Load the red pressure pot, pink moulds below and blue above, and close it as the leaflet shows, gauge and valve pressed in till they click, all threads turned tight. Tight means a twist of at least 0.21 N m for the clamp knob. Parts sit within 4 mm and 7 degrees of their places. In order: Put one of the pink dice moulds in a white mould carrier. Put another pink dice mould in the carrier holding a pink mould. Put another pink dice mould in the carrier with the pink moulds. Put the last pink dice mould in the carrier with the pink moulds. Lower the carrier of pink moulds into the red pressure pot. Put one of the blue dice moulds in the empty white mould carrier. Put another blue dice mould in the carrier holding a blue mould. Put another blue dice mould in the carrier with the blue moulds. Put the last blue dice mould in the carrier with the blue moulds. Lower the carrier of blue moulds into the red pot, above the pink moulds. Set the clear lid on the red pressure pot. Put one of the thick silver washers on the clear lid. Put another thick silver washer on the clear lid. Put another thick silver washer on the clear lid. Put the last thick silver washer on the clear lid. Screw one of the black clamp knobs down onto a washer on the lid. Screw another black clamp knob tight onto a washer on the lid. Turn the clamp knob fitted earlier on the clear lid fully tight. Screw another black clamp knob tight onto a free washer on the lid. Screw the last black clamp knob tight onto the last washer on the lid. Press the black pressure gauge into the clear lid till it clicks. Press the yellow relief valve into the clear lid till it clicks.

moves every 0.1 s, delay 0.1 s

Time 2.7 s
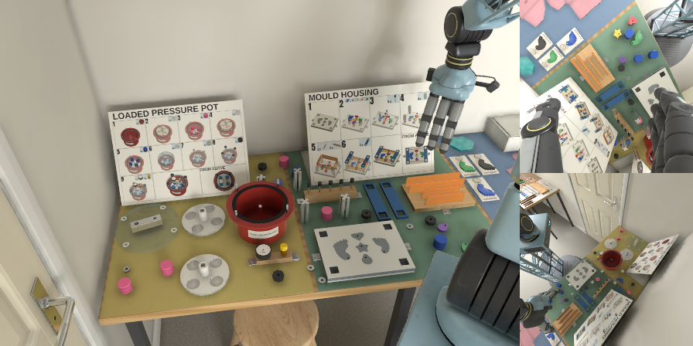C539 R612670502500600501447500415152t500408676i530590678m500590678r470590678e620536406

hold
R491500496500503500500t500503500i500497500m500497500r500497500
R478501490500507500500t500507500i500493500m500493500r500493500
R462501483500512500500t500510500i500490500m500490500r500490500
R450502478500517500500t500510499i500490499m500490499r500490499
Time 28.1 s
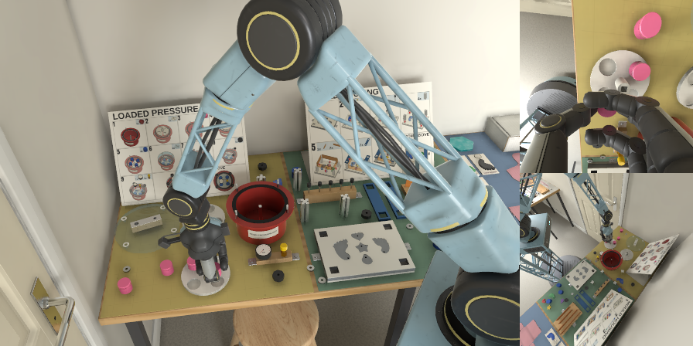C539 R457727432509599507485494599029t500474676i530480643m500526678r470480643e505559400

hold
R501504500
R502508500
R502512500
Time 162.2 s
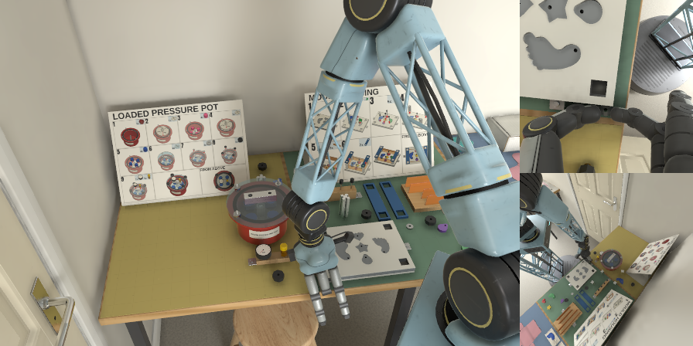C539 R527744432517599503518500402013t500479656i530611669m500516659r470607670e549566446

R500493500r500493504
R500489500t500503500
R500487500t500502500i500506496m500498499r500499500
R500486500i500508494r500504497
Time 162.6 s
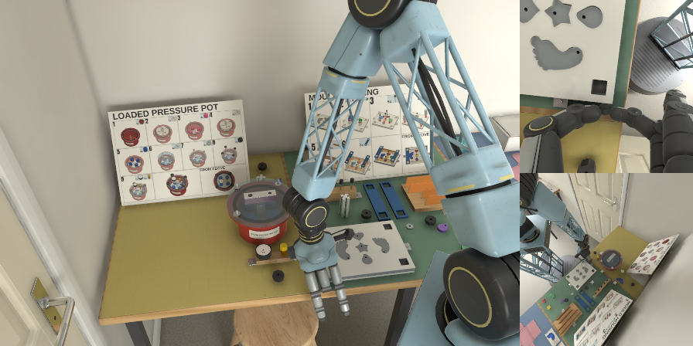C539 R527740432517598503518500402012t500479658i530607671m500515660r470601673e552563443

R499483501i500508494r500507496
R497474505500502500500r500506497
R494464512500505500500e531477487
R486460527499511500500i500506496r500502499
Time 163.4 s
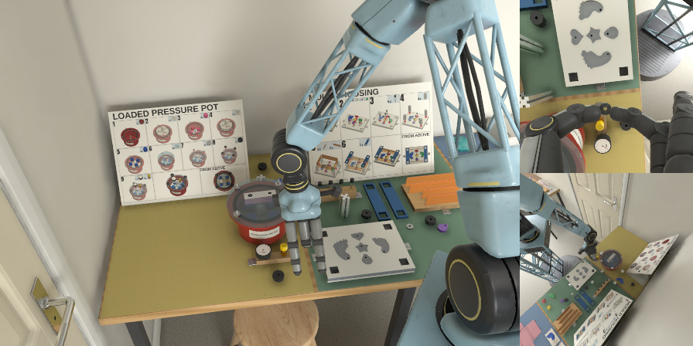C539 R516714454517599498488500401012t500480658i530615665m500516660r470610669e570552438

R473475552500520500500t500504499i500496503m500495498r500496502e504510512
R479480542500516500500i500495503e501510510
R485486530501512500500t500504498i500497502r500496502e499507507
R492493515i500497502r500495503e498504503
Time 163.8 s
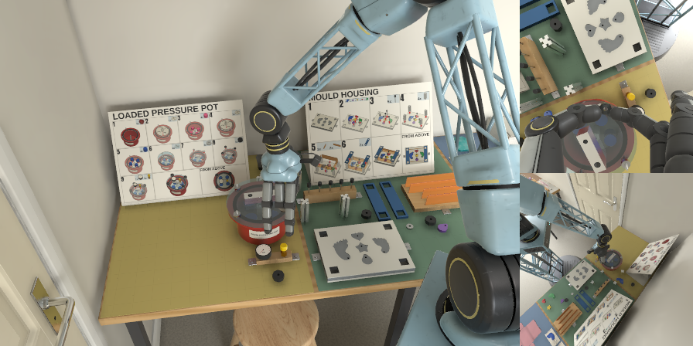C539 R507705472516598493464499407012t500480658i530611668m500516660r470605671e571556442

R497498505501502500500t500503498i500496503r500497502
Ri500498501m500496498r500501500
Ri500501499r500505497
Ri500504497r500505497
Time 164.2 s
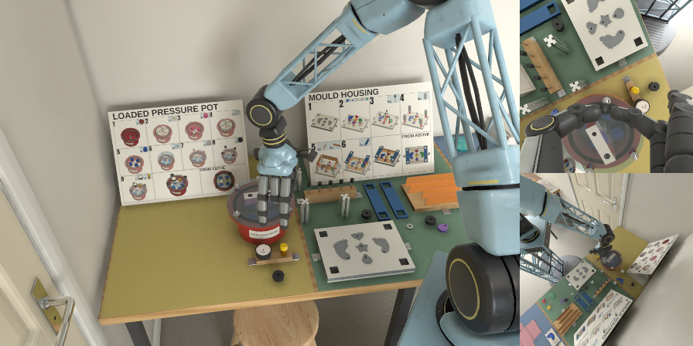C539 R506705473516598493462500407012t500480658i530608670m500516660r470604672e571556442

R500503499i500501499r500505497
R500507499
R500510499
R500510500
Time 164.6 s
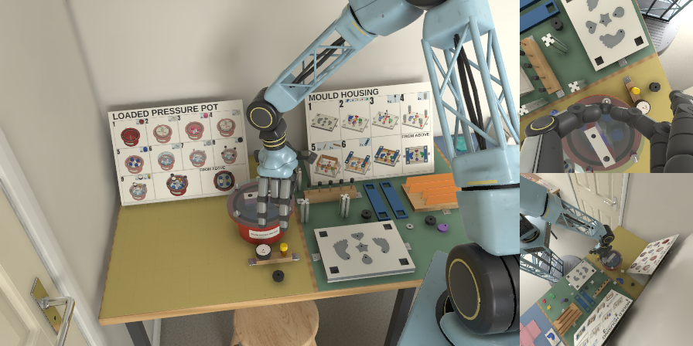C539 R506707473516598494463500407012t500480658i530609669m500516660r470609669e570557443

R500508500i500501499r500501499
R500507500
R500507500
R500507500
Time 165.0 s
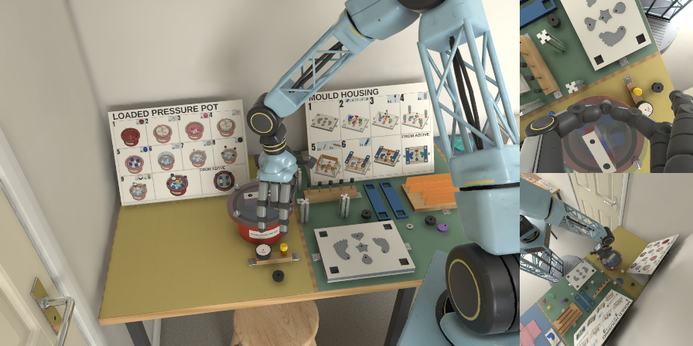C539 R506711473516598494463500407012t500480658i530610668m500516660r470610668e569559445

R500505500
hold
hold
hold
R500504500
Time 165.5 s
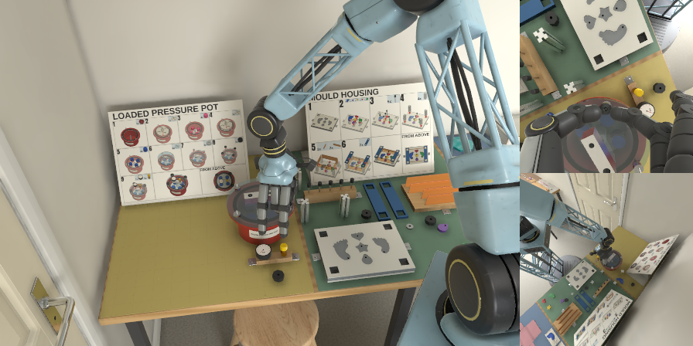C539 R506712473516598494463500407012t500480658i530610668m500516660r470610668e568560445

R500508500
R500507500
hold
R500500499
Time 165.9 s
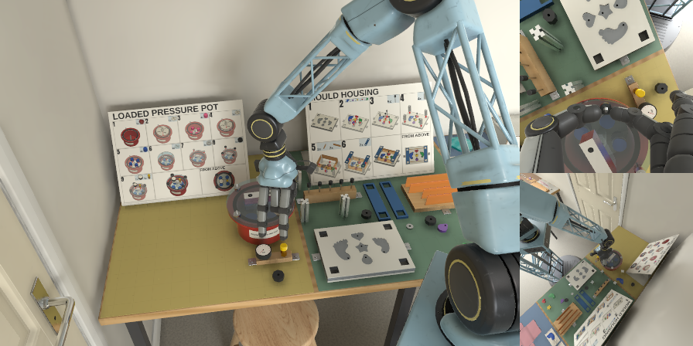C539 R506714473516598494463500407012t500480658i530610668m500516660r470610668e567561446

hold
Rt500502499m500497499
Rt500501500m500499500
Rt500499500m500501500
hold
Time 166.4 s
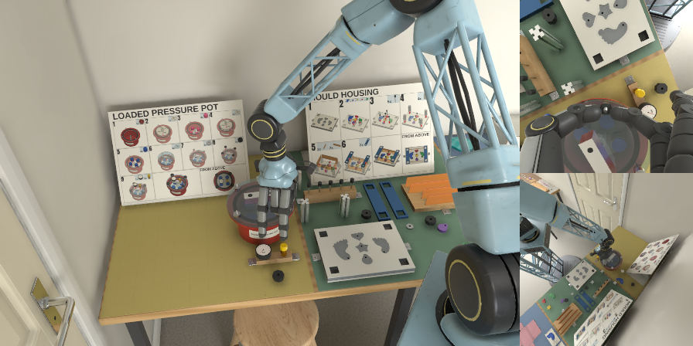C539 R506714473516599494463500407012t500480658i530610668m500516660r470610668e567561446

Rt500498500m500502500
Rt500496500i500506496m500504500r500506496
Rt500493500i500510493m500507500r500510493
Rt500495500i500511492m500507500r500511492
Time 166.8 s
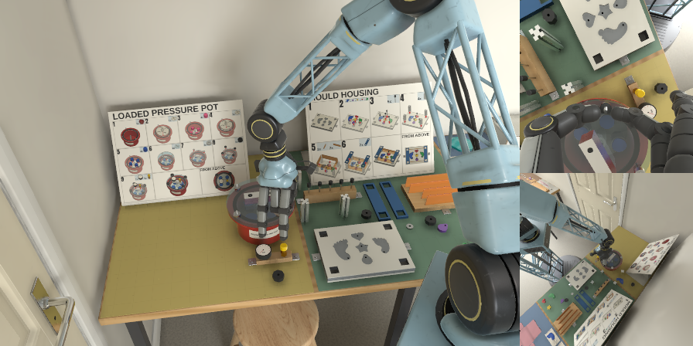C539 R506714473516599494463500407017t500478658i530613666m500519660r470613666e567561446

Ri500508493r500509493
Ri500505496
Ri500503497r500503497
hold
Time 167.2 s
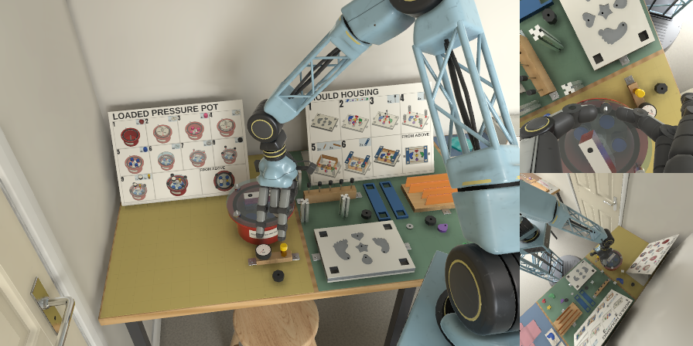C539 R506714473516599494463500407027t500474658i530623659m500524660r470623659e567561446

Ri500501499r500501499
Rr500504496
R500497500
R500484500r500504496
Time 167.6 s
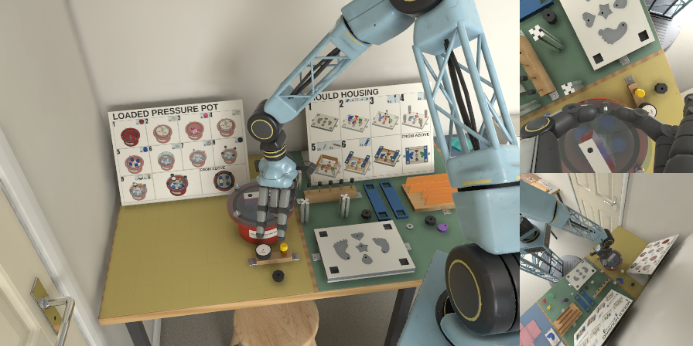C539 R506714473516598494463500407028t500473658i530625657m500525660r470622659e567561446

R502471500500503500500r500504496
R510462501500515500500
R519463502500528500500
R526476503500538501500
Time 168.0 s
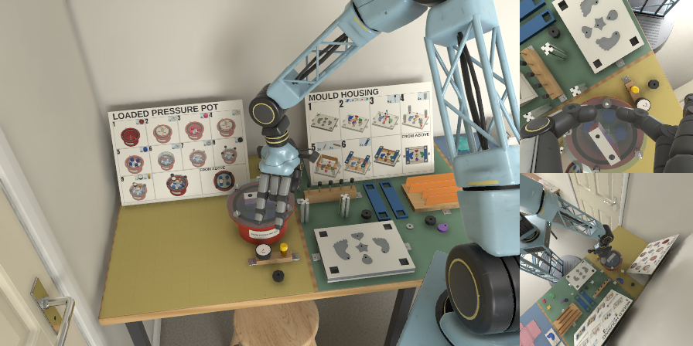C539 R510700473514599491445500417028t500473658i530625657m500525660r470622659e573552438

R529492503500543501500e518486487
R530502503501545500500e516490491
R530505502501546500500e513491491
R531506502501546500500
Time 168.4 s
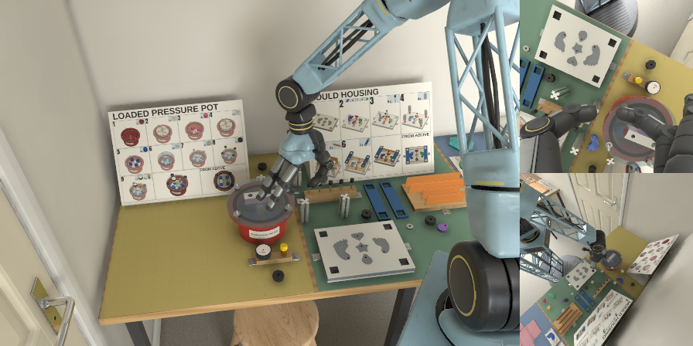C539 R521699474507599486409500459028t500473658i530625657m500525660r470622659e578548434

R530506502501545500500
R530506502501545500500
R531506502501545500500
R531506502501545500500
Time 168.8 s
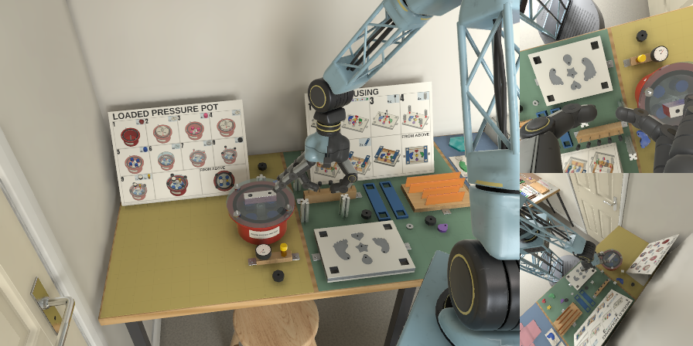C539 R535702475495599487406500533028t500473658i530625657m500525660r470622659e583543428

R530506502501544499500
R529506501501544499500
R529506500501545499500
R529506501501545499500
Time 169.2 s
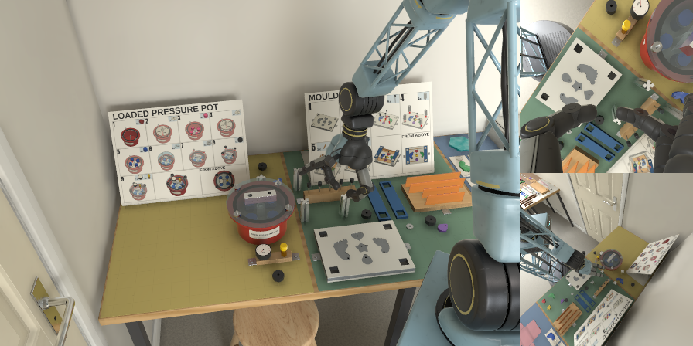C539 R547704476489599493446500584028t500473658i530625657m500525660r470622659e584539423

R529506502500545499500
R529506501500545499500
R530506502500545498500
R529506501500544498500
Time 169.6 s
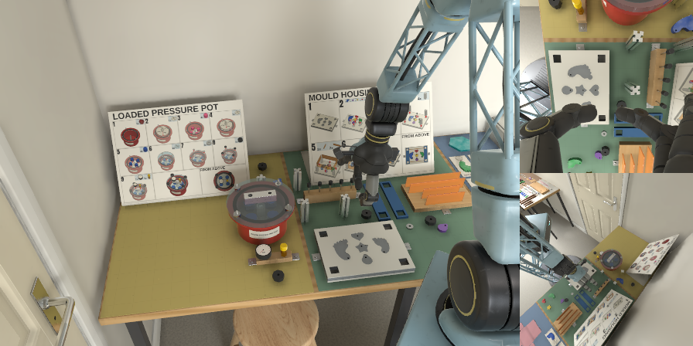C539 R558707476488599500501500600028t500473658i530625657m500525660r470622659e583538421

R528506502500544498500
R529506501500545498500
R529506502500545498500
R528507502500545498500
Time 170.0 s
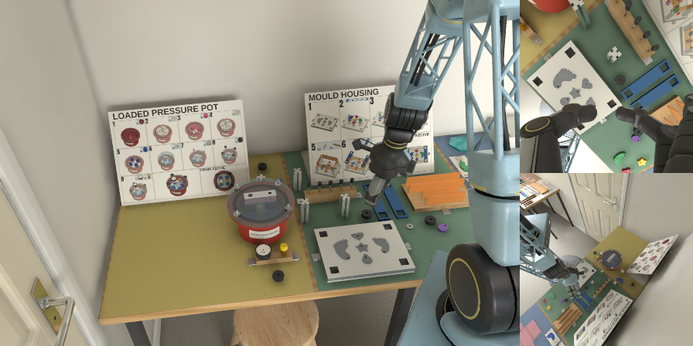C539 R571709477492599506563501578028t500473658i530625657m500525660r470622659e579538420

R528507502499545499500
R528506502499545499500
R529506502499545499500e486506507
R528508502499544499500e486509510
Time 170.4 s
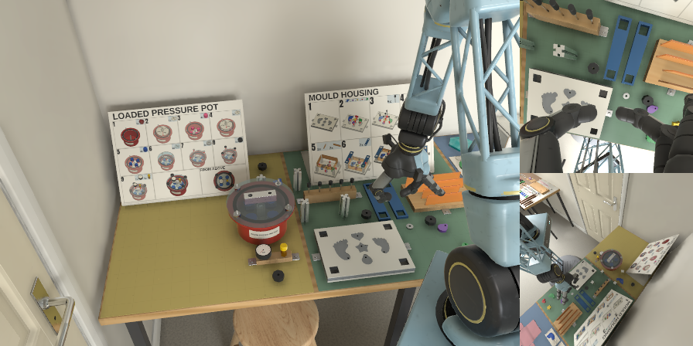C539 R583712478497600508597501522028t500473658i530625657m500525660r470622659e574539422

R528512502499544499500e485512514
R527521502499542499500
R523530502499537499500
R516532502500524499500
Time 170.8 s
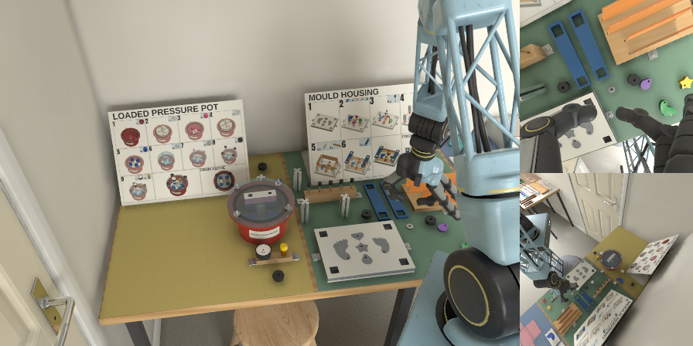C539 R594719479502600506592501461028t500473658i530625657m500525660r470622659e569544428

R507528501500510499500
R502516499
hold
R500500500501500500500
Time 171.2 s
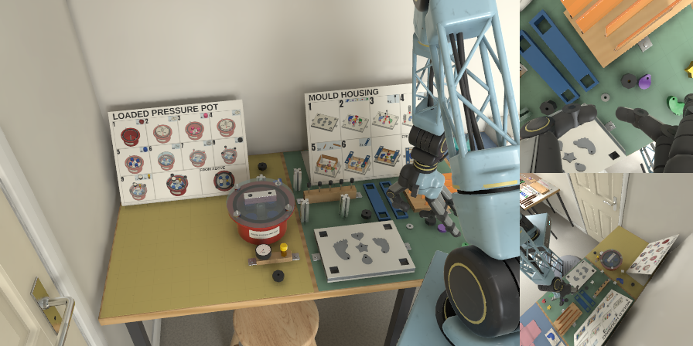C539 R597729479504600505585500447028t500473658i530625657m500525660r470622659e570553439

hold
hold
R499511499
R499522499
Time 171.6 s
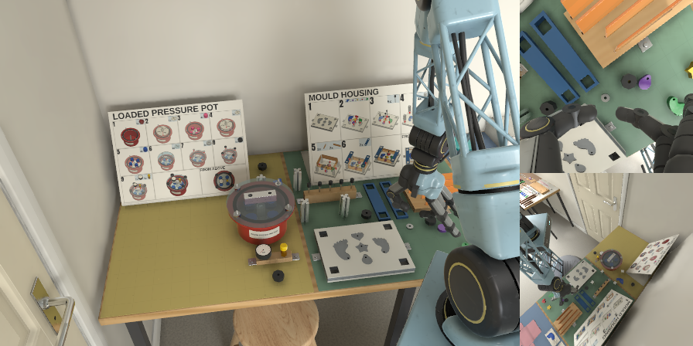C539 R597730479504600506585500447028t500473658i530625657m500525660r470622659e572553440

R501528500
R500527500
R500524499
R500519500
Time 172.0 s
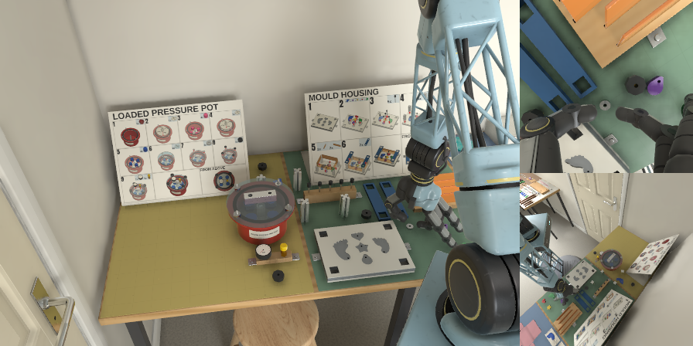C539 R597740479504600506585500447028t500473658i530625657m500525660r470622659e577559446

R500511500
Rr500502498
Rr500503498
hold
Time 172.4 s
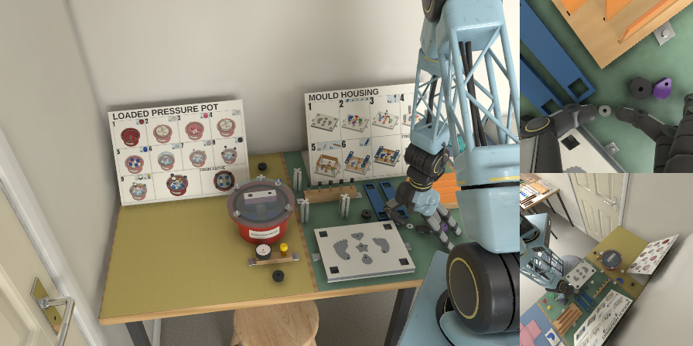C539 R597744479504600506585500447027t500474657i530625657m500524659r470623659e581563450

Rt500501501m500499501
Rt500504501m500496501
hold
Rm500496501
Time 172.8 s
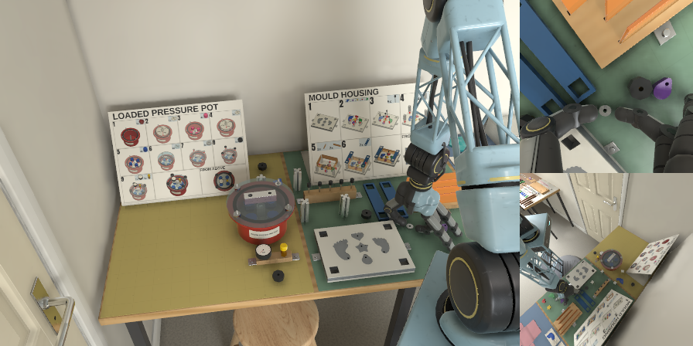C539 R597744479504600506585500447022t500476657i530625657m500521659r470625657e581562449

Rt500503501m500496501
Rm500496501
Rt500503500m500496500
Rt500503500m500496500
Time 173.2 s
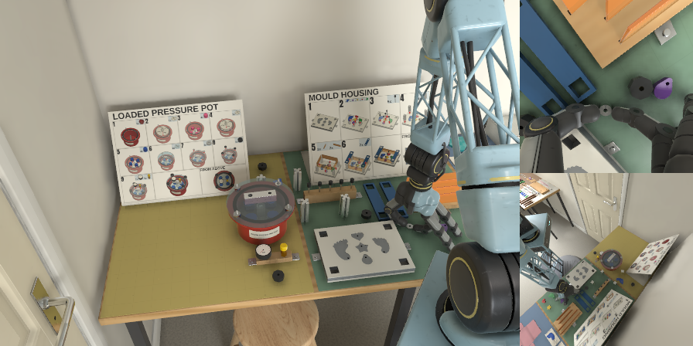C539 R597744479503600506585500447015t500479658i530625657m500517660r470625657e582562449

Rt500500501m500496500
Rt500499500i500498501m500498500r500499501
Rt500501499i500493506m500496498r500493506
Ri500493506
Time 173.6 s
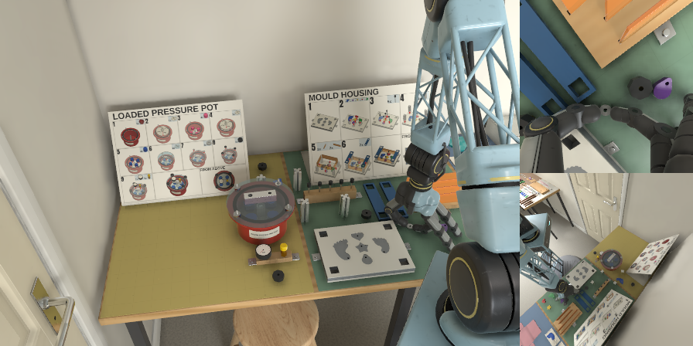C539 R597744479504600506585500447013t500479657i530622659m500516659r470623658e582562449

Rt500503500i500492506m500496499r500492506
Ri500492506r500492506
Ri500492506
Ri500492505r500492506
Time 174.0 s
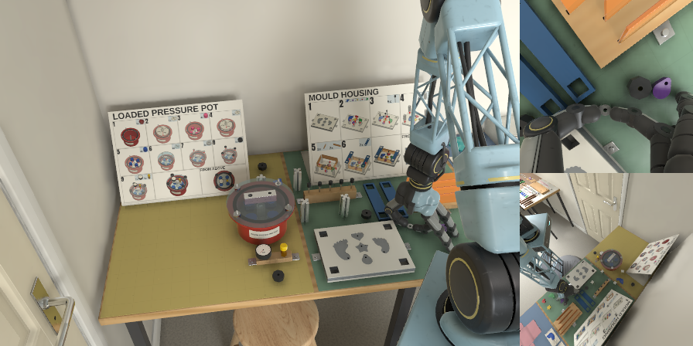C539 R597744479504600506585499447013t500479657i530615664m500515659r470620661e579563450

Rt500502499i500492505
Ri500492505r500492506
R499498501i500492505
R499494501
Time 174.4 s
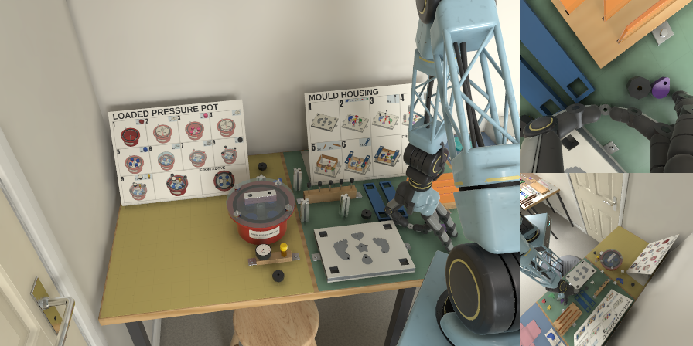C539 R598743479505600505585498447012t500479657i530611667m500515660r470617663e577563449

R499490500t500503499i500492505m500495498r500492505
R500488500i500494504r500492505
R500487500i500494504r500492505
R499485500
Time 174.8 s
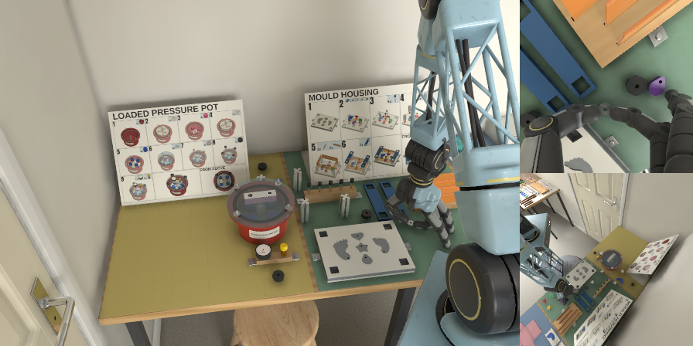C539 R597739479504600506585500447012t500479658i530604672m500515660r470609668e578560447

R498476500500498500500r500494504
R492465502500494500500r500494503
R477459504500485500500
R461460508499474500500
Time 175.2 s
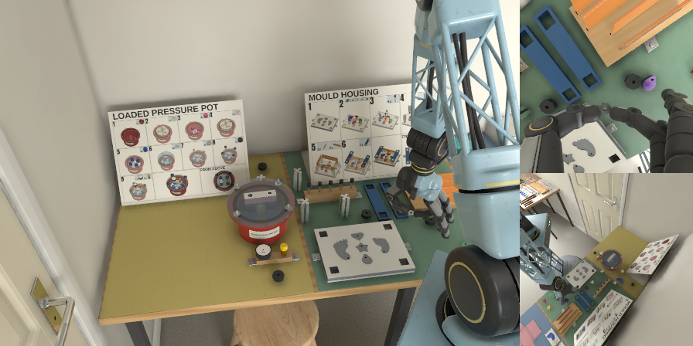C539 R593726480503600507590501456012t500479658i530600674m500515660r470600673e569550436

R447471511499465500500
R439482513500459500500
R436488514500457500500
R435489515500456500500
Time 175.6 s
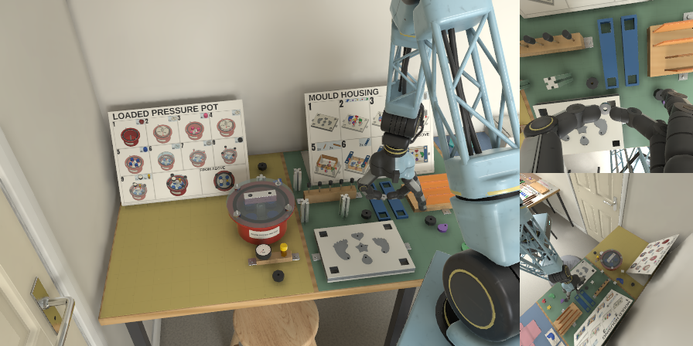C539 R573717484500600507600500503012t500479658i530600674m500515660r470600674e561546427

R434489514500456500500e490500496
R435489514500457501500
R436489514500457501500
R435490514499457501500
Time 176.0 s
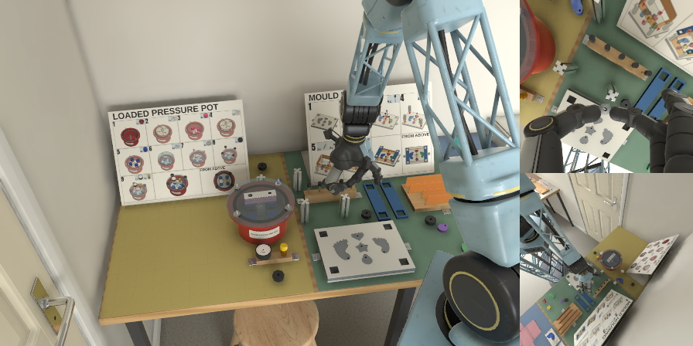C539 R542711491496600505573499568012t500479658i530600674m500515660r470600674e554545425

R435489515499457501500
R436489515500457501500
R439489514500459501500
R443491512500462501500
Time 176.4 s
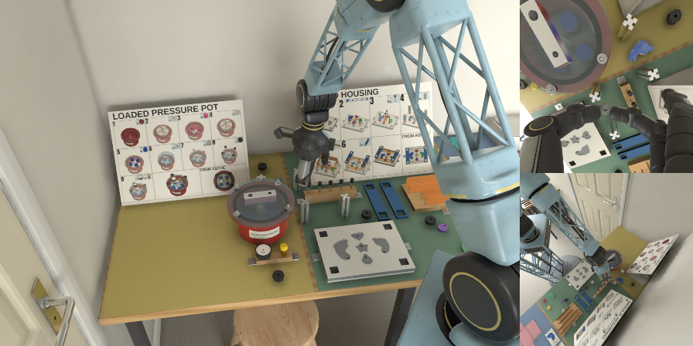C539 R515707497494600501519500598012t500479658i530600674m500515660r470600674e549549428

R455493510500470501500
R468495507500479501500
R483497503500489501500
hold
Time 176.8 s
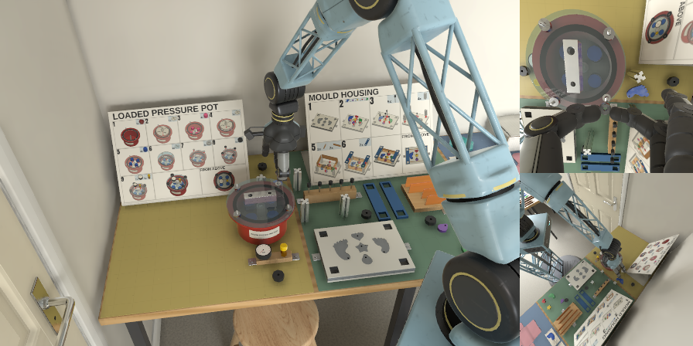C539 R501704500494600499487500599012t500479658i530600674m500515660r470600674e547553431

hold
hold
R502504501
R504508502
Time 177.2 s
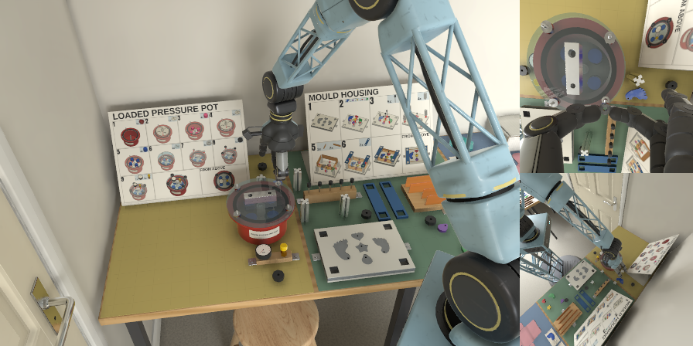C539 R500705501493600499486500599012t500479658i530600674m500515660r470600674e547553432

R504511502
R502511500
R500510499
R500508500
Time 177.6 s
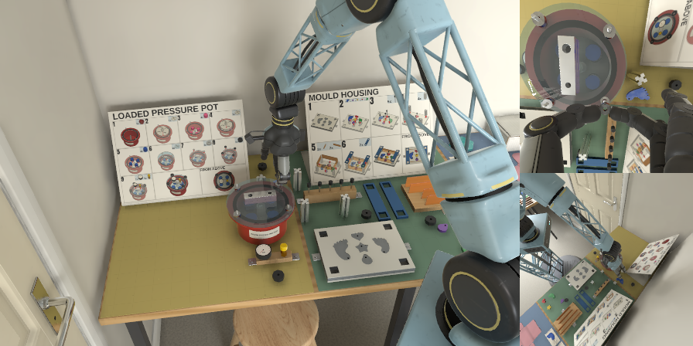C539 R501709501493600499486500599012t500479658i530600674m500515660r470600674e546556434

R500507500
R500507500
R500505500
R500502500
